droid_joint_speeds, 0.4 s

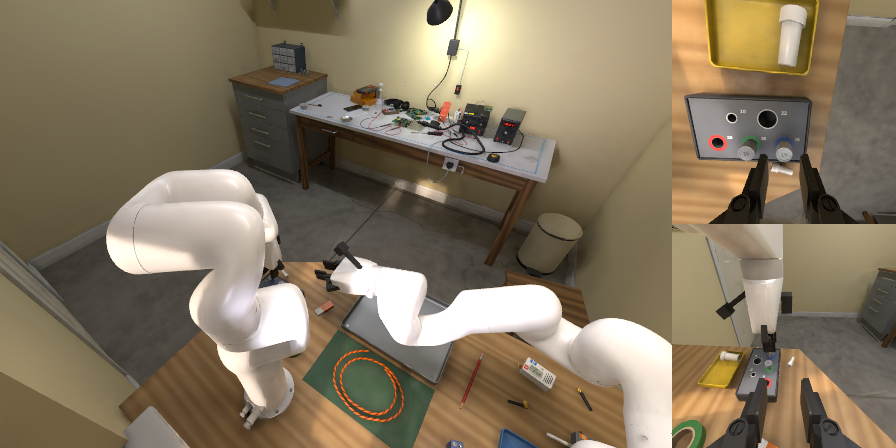R joints 11 70 71 106 11 -19 -78, 357 339 168, 0 94 -34, 100 0 0, 34. L joints -48 -12 9 156 4 36 138, 320 537 90, 1 0 -100, 0 100 0, 32. Camera -88 43 816, 64 38 -66, 51 -86 0

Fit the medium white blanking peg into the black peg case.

[0.00, 0.00, 0.00, 0.00, 0.00, 0.00, 0.00, 0.62, -0.09, -0.37, 0.06, -0.22, 0.06, 0.60, -0.05, 0.38]
